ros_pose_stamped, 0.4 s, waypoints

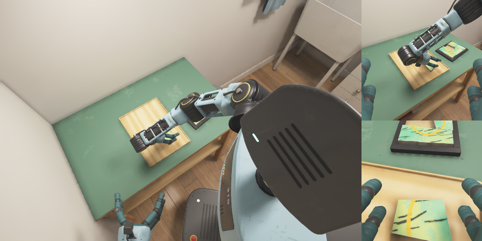R 367 -349 63, -43 -67 -60, -84 54 0, 90, tips 19 -53 131, 19 53 131, -19 54 131, -19 -53 131. L 354 55 388, 17 -92 -34, -98 -17 0, 112, tips 19 66 131, 19 -66 131, -19 -66 131, -19 66 131. Base. Camera 212 131 1047, 9 -49 -87, -99 -17 -1
right_pose: {position: {x: 0.3670, y: -0.3495, z: 0.0630}, orientation: {x: 0.428, y: -0.786, z: 0.213, w: 0.391}}
right_gripper: {position: 0.0904}
right_thumb: {thumb_x: 0.0186, thumb_y: -0.0533, thumb_z: 0.1314}
right_index: {index_x: 0.0186, index_y: 0.0533, index_z: 0.1310}
right_middle: {middle_x: -0.0186, middle_y: 0.0537, middle_z: 0.1308}
right_ring: {ring_x: -0.0186, ring_y: -0.0533, ring_z: 0.1312}
left_pose: {position: {x: 0.3538, y: 0.0546, z: 0.3882}, orientation: {x: 0.627, y: -0.527, z: 0.440, w: 0.368}}
left_gripper: {position: 0.1117}
left_thumb: {thumb_x: 0.0186, thumb_y: 0.0661, thumb_z: 0.1310}
left_index: {index_x: 0.0186, index_y: -0.0661, index_z: 0.1310}
left_middle: {middle_x: -0.0186, middle_y: -0.0661, middle_z: 0.1310}
left_ring: {ring_x: -0.0186, ring_y: 0.0661, ring_z: 0.1310}
base: {forward: 0.0000, left: 0.0000, turn_left: 0.000}

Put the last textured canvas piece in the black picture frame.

right_pose: {position: {x: 0.3713, y: -0.3471, z: 0.0386}, orientation: {x: 0.430, y: -0.787, z: 0.214, w: 0.389}}
right_gripper: {position: 0.0908}
right_thumb: {thumb_x: 0.0186, thumb_y: -0.0535, thumb_z: 0.1314}
right_index: {index_x: 0.0186, index_y: 0.0536, index_z: 0.1314}
right_middle: {middle_x: -0.0186, middle_y: 0.0544, middle_z: 0.1307}
right_ring: {ring_x: -0.0186, ring_y: -0.0542, ring_z: 0.1312}
left_pose: {position: {x: 0.3531, y: 0.0540, z: 0.3885}, orientation: {x: 0.627, y: -0.527, z: 0.440, w: 0.368}}
left_index: {index_x: 0.0186, index_y: -0.0662, index_z: 0.1310}
base: {forward: -0.0001, left: 0.0001, turn_left: 0.000}
